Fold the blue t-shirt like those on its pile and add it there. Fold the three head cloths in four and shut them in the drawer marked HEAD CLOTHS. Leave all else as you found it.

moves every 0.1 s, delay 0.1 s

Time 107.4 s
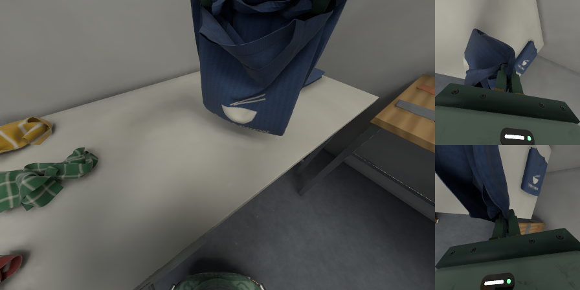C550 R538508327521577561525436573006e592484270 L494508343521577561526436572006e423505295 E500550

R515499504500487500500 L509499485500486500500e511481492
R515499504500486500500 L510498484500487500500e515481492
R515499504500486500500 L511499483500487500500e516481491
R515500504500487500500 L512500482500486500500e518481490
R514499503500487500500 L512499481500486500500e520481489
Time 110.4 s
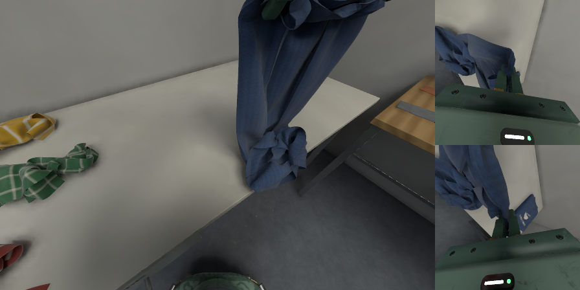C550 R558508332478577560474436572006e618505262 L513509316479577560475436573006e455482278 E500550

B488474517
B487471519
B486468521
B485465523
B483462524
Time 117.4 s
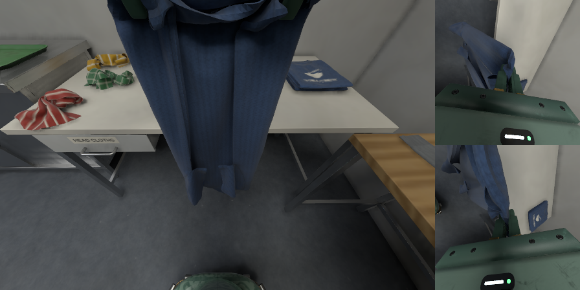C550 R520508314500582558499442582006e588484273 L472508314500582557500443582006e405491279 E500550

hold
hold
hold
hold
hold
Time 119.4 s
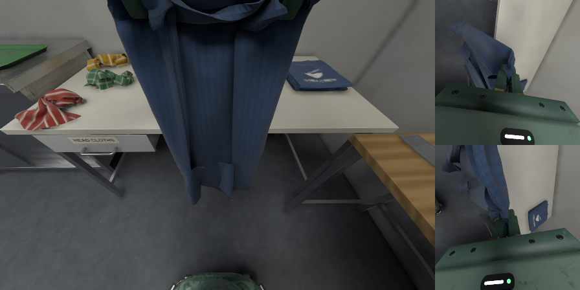C550 R520508314500582558499442582006e588484273 L472508314500582557500443582006e405491279 E500550

hold
hold
hold
hold
hold
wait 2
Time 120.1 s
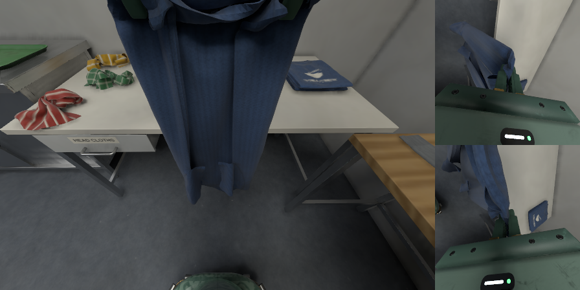C550 R520508314500582558499442582006e588484273 L472508314500582557500443582006e405491279 E500550

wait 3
R500503504 L500503505
R500508511 L500508511
R500515519 L500515518501500500500
R500519523501500500500 L500519523
R500521524 L500521524502500500500
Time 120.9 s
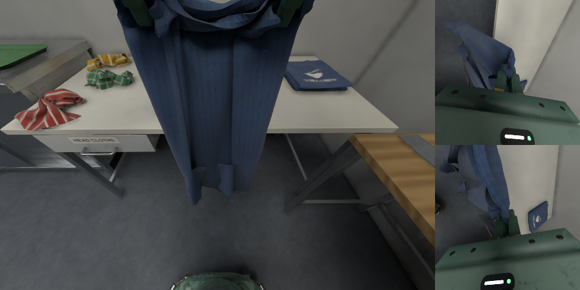C550 R520513320500582558499442582006e588487277 L472513320500581558500442581006e405495283 E500550

R500521524502501501500 L500521524
R500521524 L500521524502500500500
R500522524501500500500 L500522524
R500522523501500500500 L500522523502500500500
R500522523502500500500 L500522522
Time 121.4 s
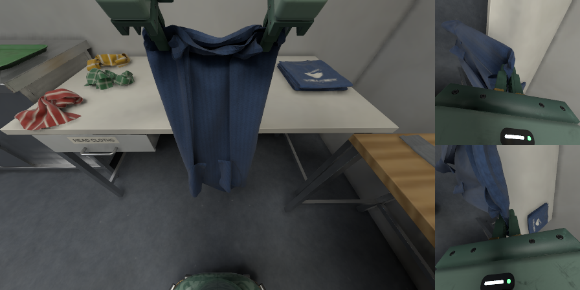C550 R520525334500580559500441580006e588495283 L472525333499580560500440580006e405504289 E500550

R500523522 L500523522502500500500
R499523521502500501500 L500524522
R500524521502500501500 L500524521502500499500
R500524520502500500500 L500524520502500499500
R500525519502500500500 L500525519502500500500
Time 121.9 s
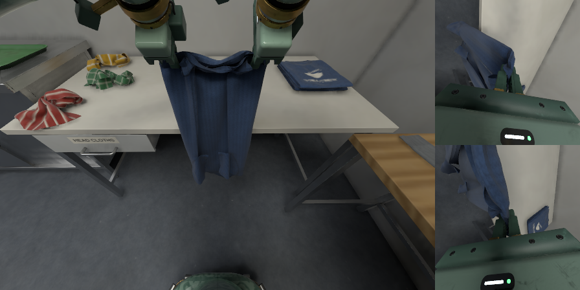C550 R520538346500579562500438579006e587503289 L472538346500578562499438578006e405514293 E500550

R500526519502500500500 L500526518502500500500
R500526518502500500500 L500526518502500500500e499515504
R499526518502500500500 L500526518502500500500e501514504
R499526518502500500500 L500526518502500500500e501515504
R500525518503500501500 L500526518502501500500
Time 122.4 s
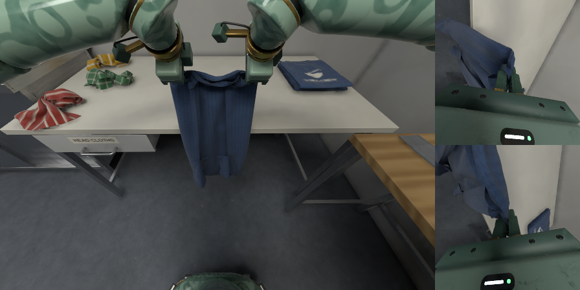C550 R519553357500577564500436577006e586513294 L472553356499577564499436577006e406523296 E500550

R501525519 L500526519502501500500
R500525520502500500500 L500525520502500500500e504513504
R500524521502500500500 L500524521502500500500e505508503
R499523521502500500500 L500523521503500500500e505510503
R500523522502500500500 L500522522
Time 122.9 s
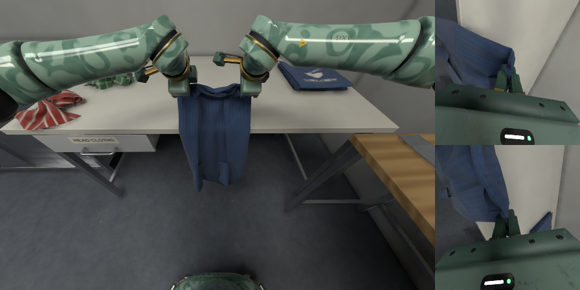C550 R520567368500575566500434575006e583522298 L472567367500575567500433575006e408530298 E500550

R500523523502500500500 L499523523502500500500
R500521524503500501500 L499521524
R499520523 L500519523502500500500
R499515519 L500515519
R500510514502499500500 L500511513502500499500
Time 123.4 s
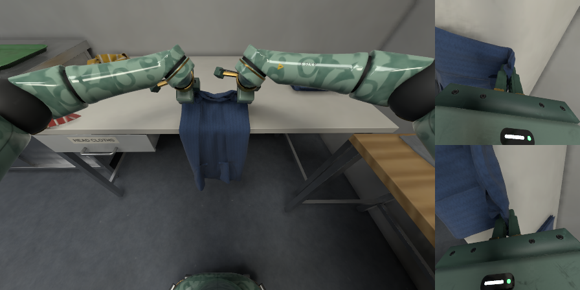C550 R519579380500573568500432573006e577532301 L472579380499573568500432573006e414539300 E500550

R500504506 L500505507
R500501501501500500500 L500501502501500500500
hold
L500498499
hold
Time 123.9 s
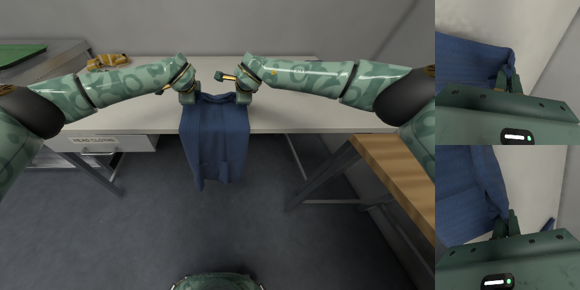C550 R519581383500572569500431572006e576533301 L471581383500572569499431572006e415540301 E500550

hold
hold
B501500500
B502500500
R500499500 B503500500
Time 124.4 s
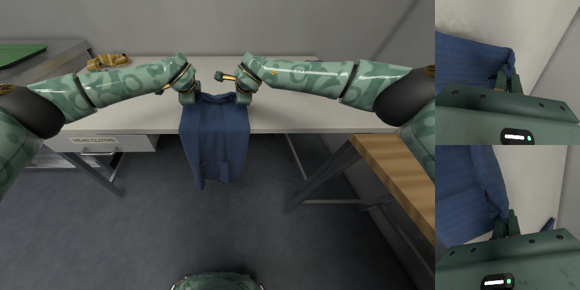C550 R519581383500572569500431572006e576533302 L472581383500572569499431572006e415540301 E500550

B504500500
B506500500
B507500500
B507500500
B508500501
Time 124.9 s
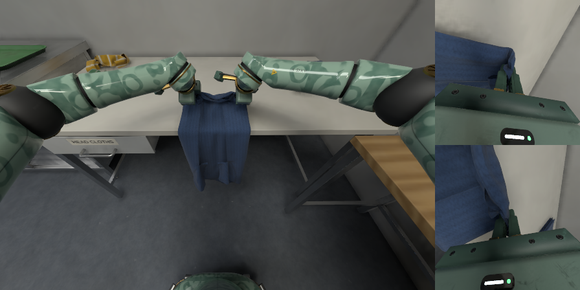C550 R519581383500572569500431572006e576533302 L471581383500572569499431572006e415540301 E500550

B509500501
B510500500
B511500500
B512500500
B512500500
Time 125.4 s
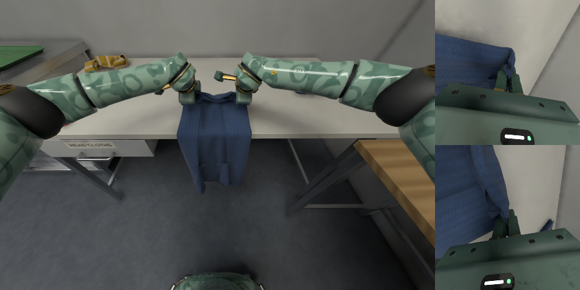C550 R519581383500572569500431572006e576533302 L471581383500572569499431572006e415540301 E500550

B513500500
B514500500
B515500500
B515500501
B516500501
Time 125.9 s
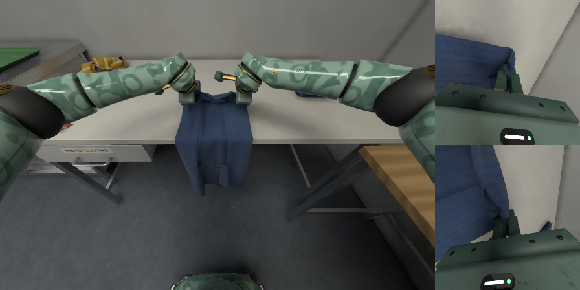C550 R519581383500572569500431572006e576533302 L471581383500572569499431572006e414540301 E500550

B516501500
B517501500
B517500500
B517500501
B518500501
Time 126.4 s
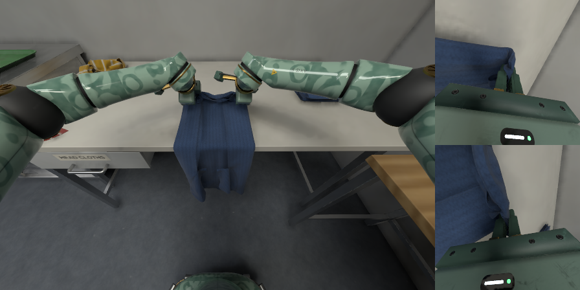C550 R519581383500572569500431572006e576533302 L472581383500572569499431572006e415540301 E500550

B518500500
B518500500
B518500500
B519500500
B519500500
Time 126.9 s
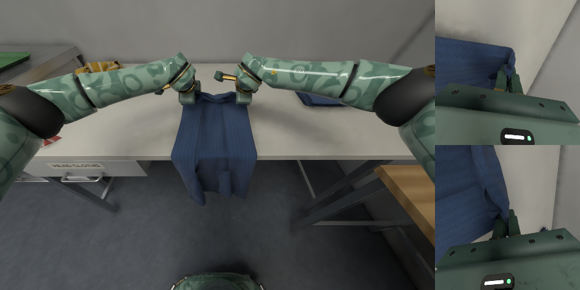C550 R519581383500572569500431572006e576533303 L471581383500572569499431572006e415540302 E500550

B518500501
B518501501
B518501500
B518500500
B518500501
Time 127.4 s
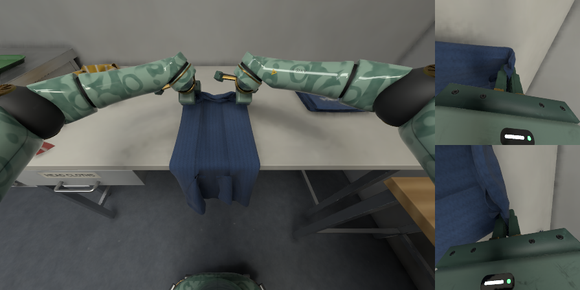C550 R520581383500572569500431572006e577533302 L472581383500572569499431572006e415540302 E500550

B517500500
B517500500
B517500501
B516500500
B515500500
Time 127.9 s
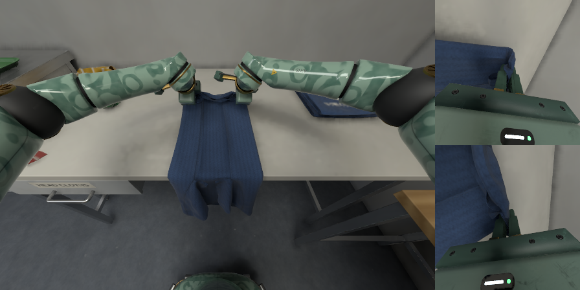C550 R519581383500572569500431572006e576533302 L472581383500572569499431572006e415540301 E500550

B515500500
B514500501
B513500501
B513500500
B512501500
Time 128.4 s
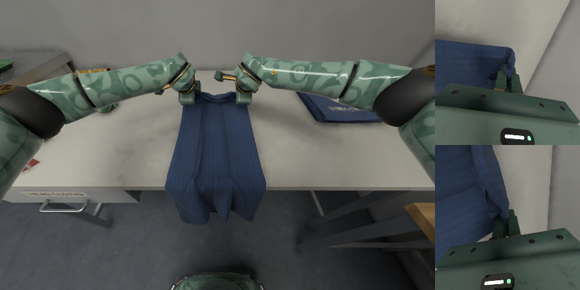C550 R519581383500572569500431572006e576533302 L472581383500572569499431572006e415540301 E500550

B511501500
B511500500
B510500500
B508500500
B507500500
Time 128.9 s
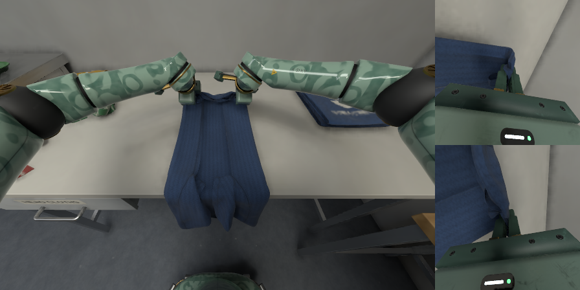C550 R519581383500572569500431572006e576533302 L471581383500572569499431572006e414540301 E500550

B507500500
B506500500
B505500500
B504500500
hold
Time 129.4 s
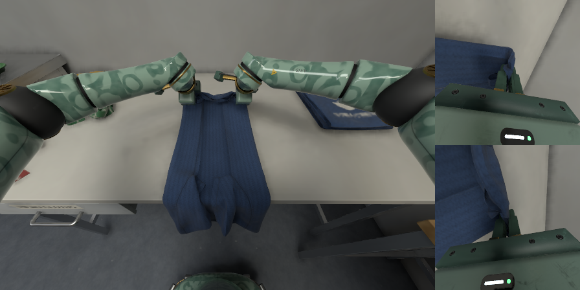C550 R519581383500572569500431572006e576533302 L472581383500572569499431572006e415540301 E500550

B502500500
hold
hold
hold
hold
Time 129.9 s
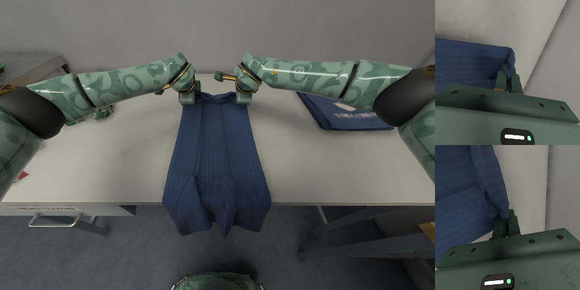C550 R519581383500572569500431572006e576533301 L472581383500572569499431572006e415540301 E500550

hold
hold
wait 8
B501500500
B503500500
B505500500
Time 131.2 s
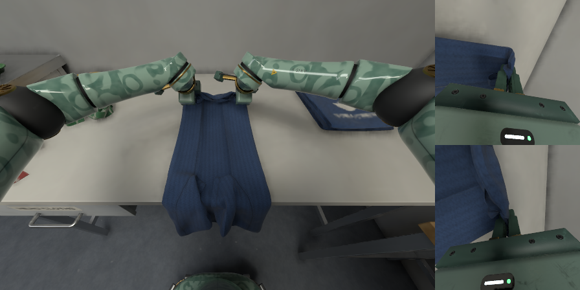C550 R519581383500572569500431572006e576533302 L472581383500572569499431572006e415540301 E500550

B506500500
B508500500
R500499499 B510500500
B511500500
B513500500
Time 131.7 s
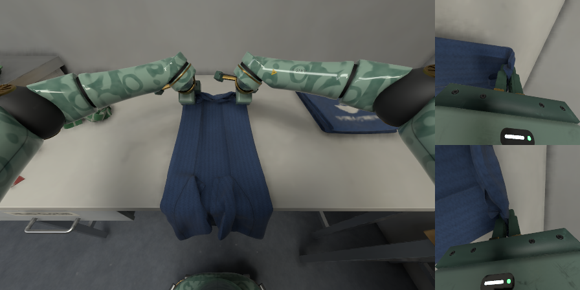C550 R519581383500572569500431572006e576533301 L472581383500572569499431572006e415540301 E500550

B514500500
B515500500
B516500500
B517500500
B517500499
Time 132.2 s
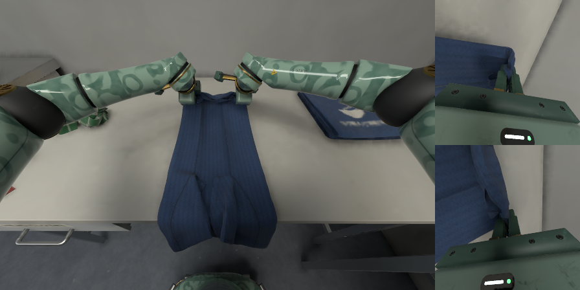C550 R519581383500572569500431572006e576533301 L471581383500572569499431572006e415540301 E500550

B517500499
B517500500
B517500500
B517500500
B517500500
